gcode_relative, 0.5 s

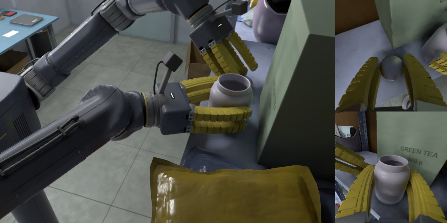R 763 -41 1568, 87 49 -5, 49 -87 -1, 74. L 776 87 1545, 70 -26 -67, -34 -94 0, 62. Camera 733 -470 1888, -18 74 -65, 96 26 3

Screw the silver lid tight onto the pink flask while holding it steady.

T1 G91 G1 X-19.5 Y-10.1 Z10.9 A0.1 B0.0 C0.5 S55.1
T2 G91 G1 X-11.2 Y2.5 Z16.7 A0.0 B0.0 C0.0 S48.5
